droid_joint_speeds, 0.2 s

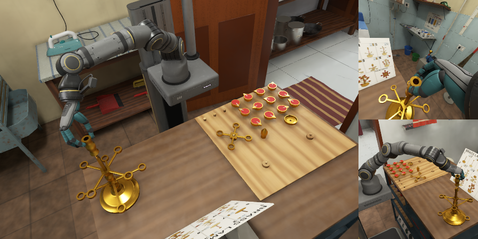R joints 35 45 -47 50 63 62 -7, 471 -462 332, 39 23 -89, 50 -87 0, 22, tips 12 21 105, 17 56 105, 3 56 105. Torso joints 592. Base. Camera 1013 -363 830, -66 24 -71, 44 89 -12

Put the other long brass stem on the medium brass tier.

[0.02, 0.12, -0.07, -0.25, -0.13, 0.10, 0.13, 0.91, 0.000, 0.000, 0.000, 0.000, 0.000, 0.000, 0.000, 0.000, 0.000, 0.000, 0.000, 0.000, 0.00]
